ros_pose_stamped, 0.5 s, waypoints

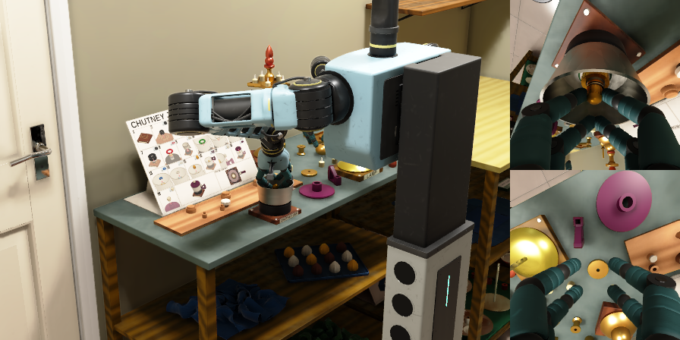R 451 -280 130, 0 0 -100, 38 92 0, 30, tips 18 -23 131, 19 23 131, -19 23 131, -19 -23 132. L 388 -9 93, 28 -39 -88, 82 57 0, 12, tips 18 13 131, 19 -15 131, -19 -5 130, -19 5 130. Base. Camera -919 1446 887, 64 -67 -36, -73 -69 -1
right_pose: {position: {x: 0.4513, y: -0.2802, z: 0.1299}, orientation: {x: -0.194, y: -0.981, z: -0.002, w: 0.000}}
right_gripper: {position: 0.0299}
right_thumb: {thumb_x: 0.0182, thumb_y: -0.0232, thumb_z: 0.1314}
right_index: {index_x: 0.0186, index_y: 0.0229, index_z: 0.1315}
right_middle: {middle_x: -0.0186, middle_y: 0.0229, middle_z: 0.1311}
right_ring: {ring_x: -0.0186, ring_y: -0.0229, ring_z: 0.1315}
left_pose: {position: {x: 0.3876, y: -0.0087, z: 0.0929}, orientation: {x: 0.447, y: 0.859, z: -0.115, w: 0.220}}
left_gripper: {position: 0.0119}
left_thumb: {thumb_x: 0.0183, thumb_y: 0.0132, thumb_z: 0.1306}
left_index: {index_x: 0.0186, index_y: -0.0149, index_z: 0.1306}
left_middle: {middle_x: -0.0186, middle_y: -0.0052, middle_z: 0.1302}
left_ring: {ring_x: -0.0186, ring_y: 0.0054, ring_z: 0.1299}
base: {forward: 0.0000, left: 0.0000, turn_left: 0.000}

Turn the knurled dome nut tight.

right_pose: {position: {x: 0.4514, y: -0.2805, z: 0.1298}, orientation: {x: -0.194, y: -0.981, z: -0.002, w: 0.000}}
right_gripper: {position: 0.0300}
right_thumb: {thumb_x: 0.0182, thumb_y: -0.0233, thumb_z: 0.1314}
right_index: {index_x: 0.0186, index_y: 0.0230, index_z: 0.1314}
right_middle: {middle_x: -0.0186, middle_y: 0.0230, middle_z: 0.1310}
left_pose: {position: {x: 0.3735, y: -0.0094, z: 0.0933}, orientation: {x: 0.854, y: 0.456, z: -0.222, w: 0.117}}
left_gripper: {position: 0.0000}
left_thumb: {thumb_x: 0.0185, thumb_y: 0.0012, thumb_z: 0.1258}
left_index: {index_x: 0.0186, index_y: 0.0041, index_z: 0.1220}
left_middle: {middle_x: -0.0186, middle_y: 0.0107, middle_z: 0.1211}
left_ring: {ring_x: -0.0186, ring_y: -0.0108, ring_z: 0.1211}
